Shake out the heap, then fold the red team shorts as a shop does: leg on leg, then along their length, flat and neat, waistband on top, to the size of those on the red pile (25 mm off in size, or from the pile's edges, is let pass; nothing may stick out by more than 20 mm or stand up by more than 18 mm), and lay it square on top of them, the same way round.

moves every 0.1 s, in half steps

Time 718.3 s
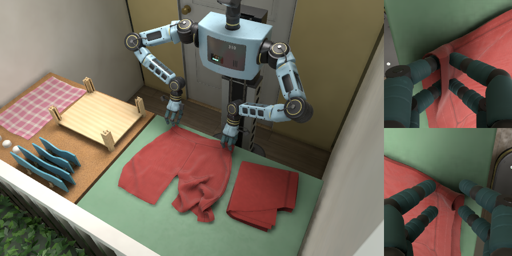C547 R456806547482594470548534581027t519478631i519521631m481521631r481478631e414719606 L526808501482594470452466419000t519507628i519493629m481494629r481507629e593725478

R500430497t500496500i500505500m500505500r500495500e495468521
R490416481e494460517
R484416469
R485436470r500499500
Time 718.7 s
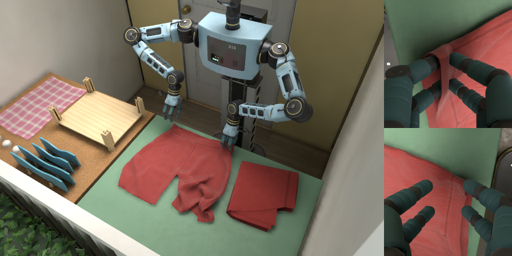C547 R454794544482594470548535581034t519475631i519525631m481525631r481474631e413714609 L526808501482594470452465419000t519507628i519493629m481494629r481507629e593725478

hold
hold
R500494500
hold
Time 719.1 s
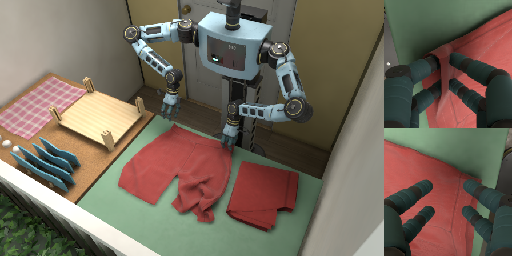C547 R453791542482594470548534581035t519475631i519526631m481526631r481474631e413712609 L526808501482594470452465419000t519507628i519493629m481494629r481507629e593725478

hold
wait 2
R497488491500494503500t500488500i500512500m500511500r500488500
R492474477500488506500t500476500i500524500m500523500r500477500
R482458456501478510500t500470500i500530500m500530500r500470500
